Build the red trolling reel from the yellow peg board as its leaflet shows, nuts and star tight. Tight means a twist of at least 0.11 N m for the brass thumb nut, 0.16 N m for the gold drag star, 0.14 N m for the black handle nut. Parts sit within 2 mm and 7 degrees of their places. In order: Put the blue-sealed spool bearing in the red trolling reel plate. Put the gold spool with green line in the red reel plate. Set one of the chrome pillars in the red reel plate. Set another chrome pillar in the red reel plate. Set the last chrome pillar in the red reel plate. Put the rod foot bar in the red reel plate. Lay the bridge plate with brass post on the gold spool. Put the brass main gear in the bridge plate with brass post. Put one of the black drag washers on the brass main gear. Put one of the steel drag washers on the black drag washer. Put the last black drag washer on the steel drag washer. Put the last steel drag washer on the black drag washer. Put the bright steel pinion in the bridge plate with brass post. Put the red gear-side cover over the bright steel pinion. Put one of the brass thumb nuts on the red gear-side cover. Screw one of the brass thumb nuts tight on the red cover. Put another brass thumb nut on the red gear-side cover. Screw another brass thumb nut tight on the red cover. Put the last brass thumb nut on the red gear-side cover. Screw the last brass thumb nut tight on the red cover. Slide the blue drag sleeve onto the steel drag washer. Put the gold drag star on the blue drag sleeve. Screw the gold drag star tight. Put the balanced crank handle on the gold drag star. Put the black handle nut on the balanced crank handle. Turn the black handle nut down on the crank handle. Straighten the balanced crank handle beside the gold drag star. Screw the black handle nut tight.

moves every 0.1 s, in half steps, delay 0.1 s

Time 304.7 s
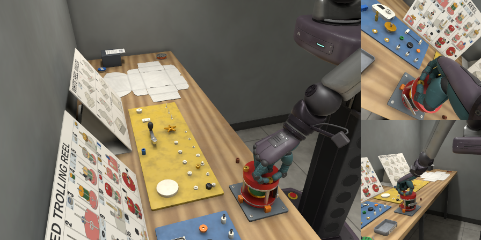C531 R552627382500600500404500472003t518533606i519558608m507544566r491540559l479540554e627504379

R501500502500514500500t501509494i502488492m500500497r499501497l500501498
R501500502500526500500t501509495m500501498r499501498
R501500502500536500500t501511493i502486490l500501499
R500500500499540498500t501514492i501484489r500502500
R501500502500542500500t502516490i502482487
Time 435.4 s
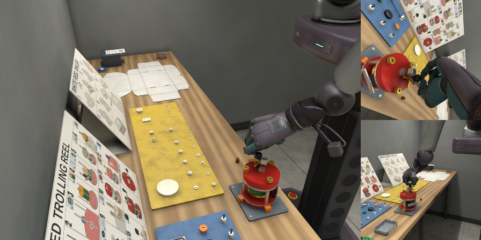C531 R548618402487586549403500475000t516546603i520557612m507544565r490542558l479541552e614490382

R511502526i500488492m500500499l500500499e530516496
Ri500488492m500500499e520512498
Rt501502499
hold
hold
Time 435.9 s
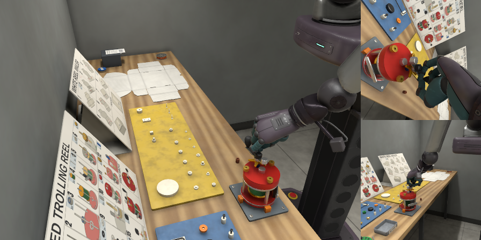C531 R551619406487587548403500475000t517543604i522553610m507545563r490543556l478541551e620493381

R505500504t501502499i499493495m500500499r500500499l500501499
R485500498t500500501i498496497m500500501r499500500l500500501
R441500487m500499502r500499502l501499502
R418500472t501500501m500499504r500499503l501499503e430504495
R438500458r500499503l501499503
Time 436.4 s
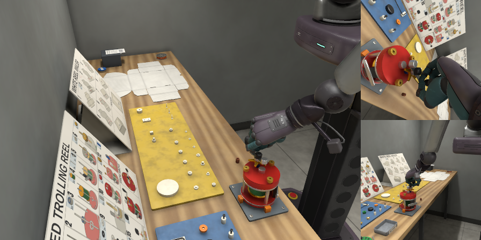C531 R547619405487587548403500474000t517542605i519552609m507544564r490542557l478541552e618493381

R481500460i501496497m500500503r500499502
R521498476
R541498494t502502500i501496497r500500501l500500501
R552500501t503504498i501494495l501500500
R558504507t504504499i502492495m500500498r500501498l500501498
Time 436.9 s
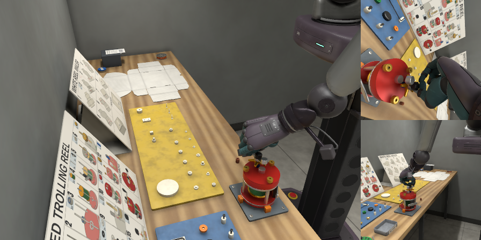C531 R543618400487587548403500474000t514543604i519553609m507544568r490542560l478540555e610491381

R562508510m500500497e545504501
R554510517i501489494r500501497
R543510528m500501497l500501498
R505506520i496488492r500501498
R452504501t501501499i496488492e479520492
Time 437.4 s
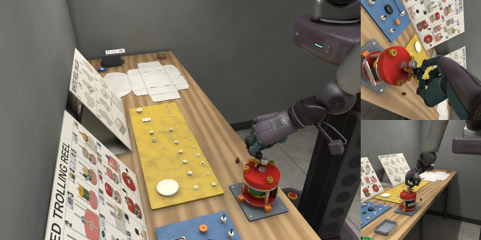C531 R550619405487587548403499476000t517545604i525555611m507545564r490543557l478542552e617492382

R425502480e449512493
R438498463i500492494
R480498463
R519498477
R541500494t502503499i499495496m500500499r499500499l500500499
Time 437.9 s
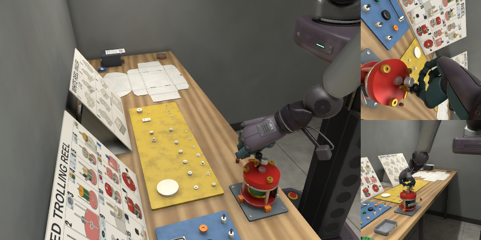C531 R541619400487586549403500474000t515542605i521551609m507545563r490543556l478542551e610493381

R550502502t503501500i499497498m500500501r500499500l500500501
R556506508t504503499i500494497m500499502r500499501l501499501
R560506511t505503499i501493496m500500501
R554508517i501490495e544506499
R537506527i502489493r500501499l500501500e547514497
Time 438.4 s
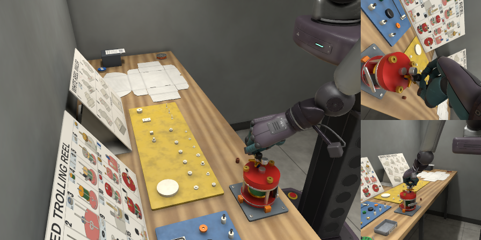C531 R549619403487587548403500475000t516544604i518555611m507545564r490542557l478541552e614491382

R494502525m500500499l500501499e526520494
R445502505e479520492
R417500487
R437498465
R480500463
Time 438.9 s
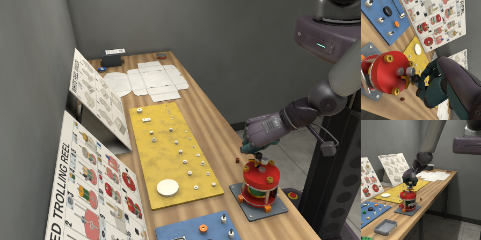C531 R543620403487587548403500474000t517542605i519552609m507545563r490543556l478542551e615494380

R519498477
R541500494t502501500i501497498m500500499
R552500501m500500502r500499501l501499501
R558504507t503500500m500499504r500499503l501499503e540498501
R561506508t504502499i501494496m500499503e545500501
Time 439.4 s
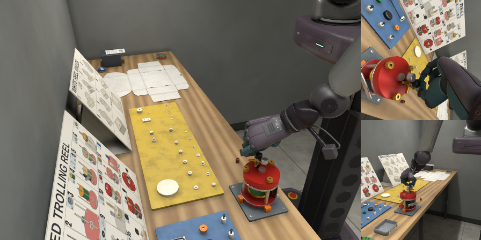C531 R545619401487587548403500474000t514543605i519552609m507545564r490543557l479541551e611492381

R552506513t504503498i501490494m499500500r499500500l500500501
R534504526i502487492m500501498l500501499
R494500525i502489493m500501498r500501498l500501498
R442500509t501503499i502490494r500501498e474518492
R421500484m500500499l500500499e443512494
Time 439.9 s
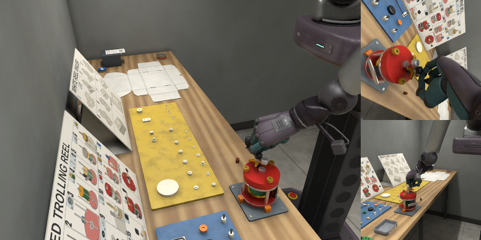C531 R550620405487587548403500474000t517542605i520552609m506545564r490543557l478542552e619493381

R436500464
R479500461
R519498477t501503498i498495496m500500499r500501499l500500499
R541498494t501500499i497499498m500500501r500499500l501500500
R553500503t503502499i499497498m500499502r500499502l501499502
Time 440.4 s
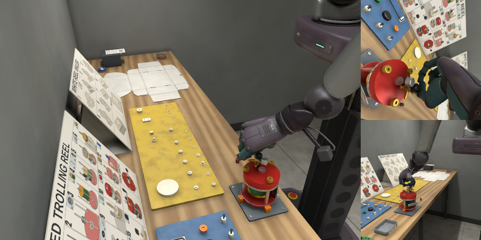C531 R542619400487586549403500474000t514542605i521551608m507545563r490544556l478542551e610493381

R558504507t504500500i500498498m500499503e542500500
R559506509t504503499i501494496
R553506515t504503499i501490494m500501500
R534504526m500501498r500500499l500501499
R516500530t501503499i501488493r500501498
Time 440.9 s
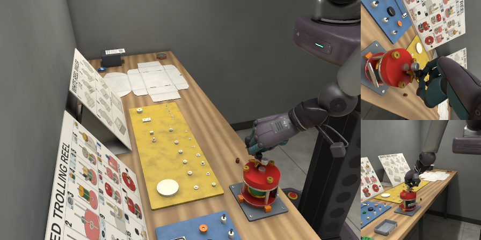C531 R551619404487586549403500475000t517544604i520555610m506545565r490542558l478541553e617492381

Rm500500498
R507500515l500500499
Ri500493495
hold
hold
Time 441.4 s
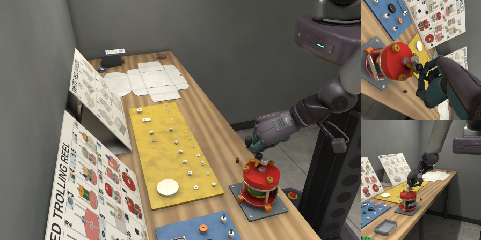C531 R552620406487587548403500474000t517542605i521551609m507545563r490543556l478542551e621494381

R454502490t501500500i499498498m500501499r500500499l500501499e471508494
R416502476t501499500m500500502r500499501l501500501
R420500459m500499503r500499502l501499502
R459498455i500498498m500499504r500499503l501499503
R507498468m500499503r500499503l501499502
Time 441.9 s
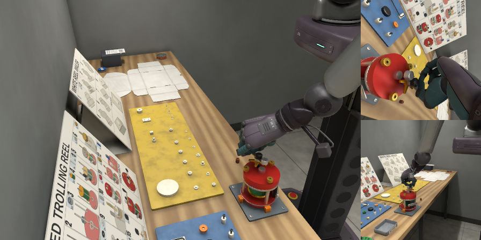C531 R541620402487587548403500474000t517541605i520552609m506544565r490542557l478541552e613495380

R535498488l501499502
R548500499t502503499i500496497e533496501
R557502506t504504498i501494496m500500499r500501499l500500499
R559506509t504503499m500501498r500501498
R558508512i501492496m500500497r500501497l500501498
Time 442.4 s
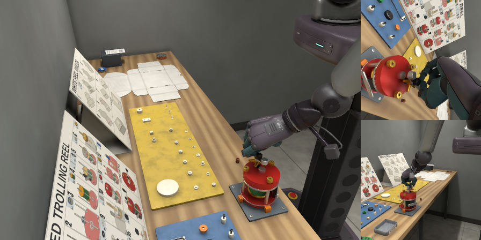C531 R546619401487586548403499474000t514544603i521554609m506544567r490542559l479540554e613492381

R546508522i499488493m500501497l500501498
R523506526i498489493r499501498
R470506509t501502499i497489493l500501499e502522492
R428502489
R426498470t502504499i500492495
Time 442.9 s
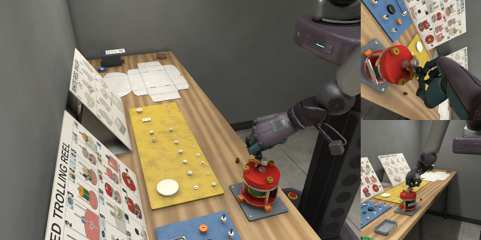C531 R549620405487587548403500474000t517542605i521552609m506545563r490543556l478542551e618494381

R460498461
R500498469t502505498i499496497
R522500482t501502499i498500498m500501504r500499501l501499501
R540502497i498500498m500501506r500499503l501499502e524494502
R550502502t504504498i500497497m500500505l501499503
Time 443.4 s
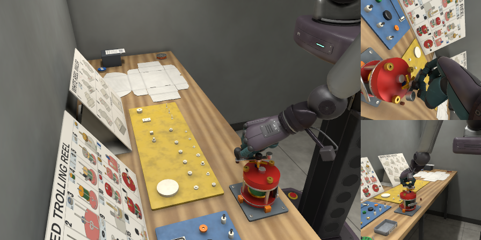C531 R543620401486586548403499474000t514542605i520551608m507544563r490542557l478541552e611493381

R558504507t504504498i501495496m500500501r500500501l500500501
R557504510t505504498i502491495m500500498r500501498l500501499
R543504521i501491494l500501498
R515500528m500501498r500501498
R463500515i502489494l500500499e494518494
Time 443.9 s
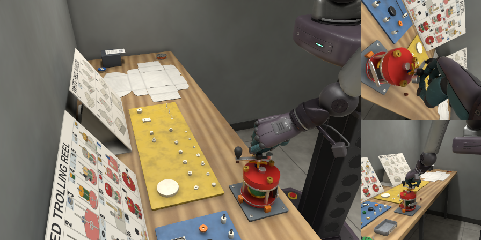C531 R551620404487587548403500475000t516543605i519553609m507544564r490543557l478542552e617493381

R421500496t502504498i502492495r500500499e452516494
R425500472i501493496e438502498
R462498460
R500496469
R519496484t502503499i500498498m499502501r500501499l500501499
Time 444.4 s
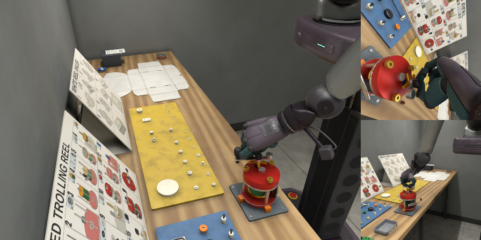C531 R543620401487586549404500473000t516541606i521549608m507544561r490543556l478542551e613494380

R534498491t502501500i499501499m499501504r500499501l501500501
R546498498m500500506r500498504l501499503
R556500504t503503498i500497497m500499506l501498504e533490504
R557498510t504506496i501491494m500500501r500500501l501499501e540494504
R543500521i502490493m500500498r500501498l500500499
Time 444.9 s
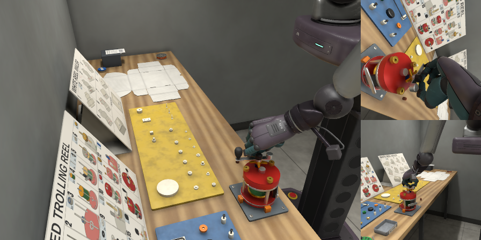C531 R548620402487586549403500474000t516542606i519556611m507544567r490541560l478540554e614493381

R525500530m500500497l500501498
R512500523t501503499i499488492m500500497r500501498l500501498
Rr500501498
Ri499491495
R506500506m500501499
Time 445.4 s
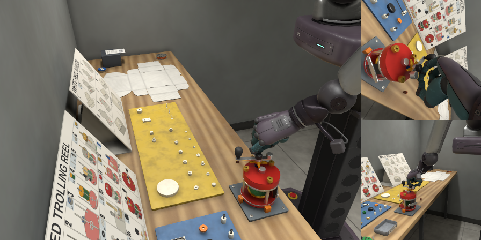C531 R551620406487587548403500474000t517543605i522552609m506544563r490543556l478541551e621494381

hold
hold
R502490503t502502498i501496496m500500501
R502480503t501494501i500505498m500499505r500498504l500500502
R501472502t500485502i498515500m500498508r500496506l501497505
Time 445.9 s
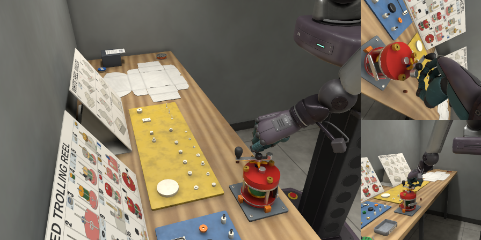C531 R552619407487587548403500474000t517542605i521552608m506545563r490543556l478541551e622494381

R499470503500498500500t500483501i498518501m500500506r500499505l500498504
R497466499497494499500t499486501i497513501m500500506r500500503e519476512
R493466500495488499500t500493500m500500505r500500502l500500502e541488510
R491472496492480498500t500498500r500500502e558506507
R489484502492478498500r500500502l501500502e527504502
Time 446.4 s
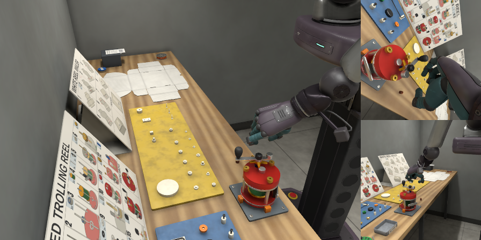C531 R551613406486588546405500470019t517524607i517570608m506544574r490540563l478539557e624489383

R490492503491476496500t500501500i500499500r500500502l501500502e473486502
R489496502491474496500r500500502
R484496496486464492500
R479496492482452490500l500500501
R472494489479442485500
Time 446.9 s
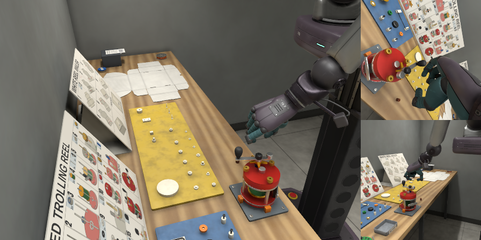C531 R548611406480591537412500452017t517524606i517569608m506544575r490540566l479539559e617485384

R472494484478436483500
R472494484479434480500
R471494487479434477500
R469492488481434476500
R466492490483434475500
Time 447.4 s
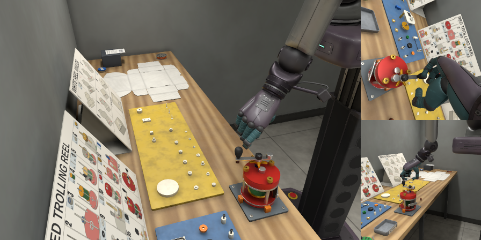C531 R542611401481597515442501419017t517525606i517569608m506544575r490540566l479539560e581476396

R466492490486434476500e389482606
R464492491490432476500e406488600
R467498492493438476500
R468508493497444479500
R477522497498460485500
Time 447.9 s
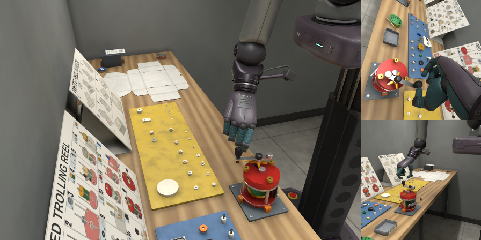C531 R536610398495600501484500401017t517525606i517569608m506544575r490540566l479539560e558472416

R487532501
R497530502
hold
hold
hold
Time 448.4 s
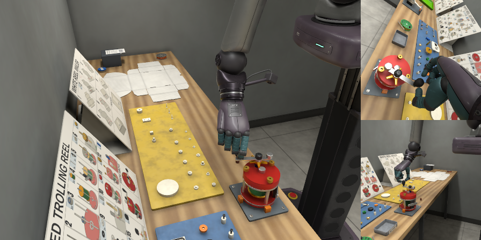C531 R534615397500600500497500400017t517525606i517569608m506544575r490540566l479539560e551478420

R501500502t500502500i500497500
R501502502t501505500i501494500
hold
R503502501i500494500
Rt500502500i500494500
Ri501494500
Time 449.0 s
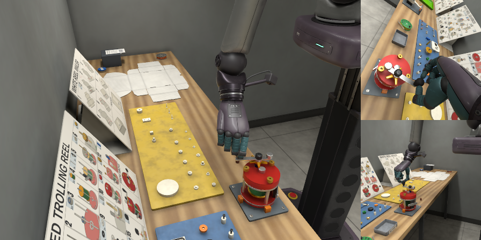C531 R534616397500600500497500400009t518529607i518563608m506544575r490540566l479539560e550479420

Rt499498500i500499499
Rt500502498i501497497m500500498r500500499l500500499
Rt501507497i501494496m500500497r500500497l501500497
Rt501509496i501492496m500500497
R501498506500506500500t501505498i501494497m500500497r500500497l501501497
